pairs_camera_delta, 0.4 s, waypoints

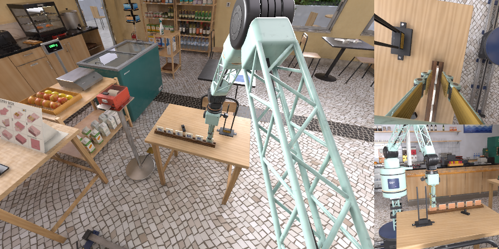R 163 86 1086, 0 73 68, -31 65 -70, 32. Base. Camera 880, 0 -73 -68

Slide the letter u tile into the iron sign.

position x=+0 y=+0 z=+0 grip=-32 | base forward=+0 left=+0 turn_left=+0.0
